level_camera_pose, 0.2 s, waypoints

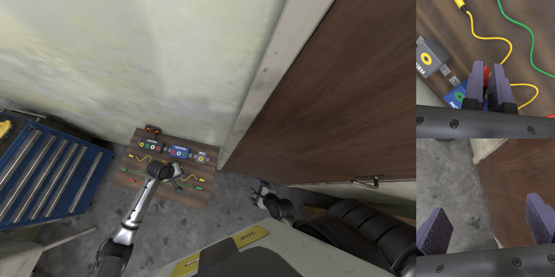R 249 773 -5, -26 87 41, 30 -33 89, 94. L -150 766 76, 36 93 0, -85 33 -42, 10. Base. Camera 856, 0 94 34, 100 0 0
R562693249474587541530467589094 L463691269536593500415533458010 B500500500

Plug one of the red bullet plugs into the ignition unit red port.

L458690274529595508409531472000
